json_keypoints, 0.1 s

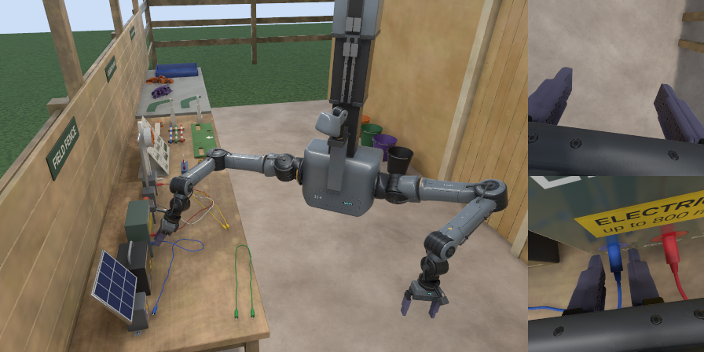R 467 -685 66, 35 -44 -83, -82 -57 -4, 28. L 394 402 23, 14 -6 -99, 37 -92 11, 94. Base. Camera 1463 249 1127, -80 -34 -50, -39 92 0
{"right": {"points": [425.1, -631.9, 165.1, 486.7, -671.5, 66.9, 447.1, -698.8, 65.0]}, "left": {"points": [377.3, 409.2, 141.9, 415.6, 349.7, 29.5, 373.3, 454.8, 17.2]}, "base": [0.0, 0.0, 0.000]}

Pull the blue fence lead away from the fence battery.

{"right": {"points": [425.1, -631.8, 165.9, 486.7, -671.2, 67.8, 447.1, -698.6, 65.8]}, "left": {"points": [377.6, 408.9, 141.9, 415.9, 349.3, 29.6, 373.7, 454.5, 17.2]}, "base": [0.2, -0.2, 0.000]}
